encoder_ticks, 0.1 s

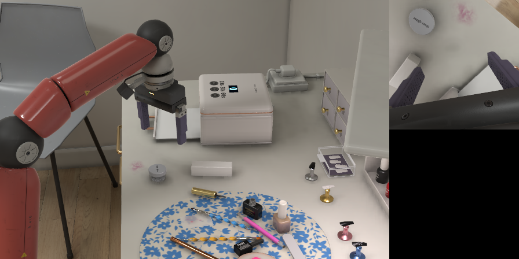R joints 6 3 -5 73 1 101 -11, 453 -69 80, 5 0 -100, 0 100 0, 99. Torso joints 122. Camera -407 -877 752, 67 56 -50, 63 -77 -2
2114,2087,1991,2877,2059,3196,1927,99,122

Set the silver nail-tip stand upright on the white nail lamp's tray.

2167,2110,1954,2810,2092,3176,1841,65,122
